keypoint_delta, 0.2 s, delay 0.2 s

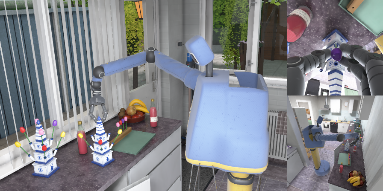R -351 767 1957, 7 91 -42, 99 -3 11, 14, tips 0 -19 175, 15 18 178, -15 17 177. Base. Camera 1950, -1 29 96, 100 5 0

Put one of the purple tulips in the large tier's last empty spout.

R501524486515499502487500499t500511496i500489496m500493498 B500500500
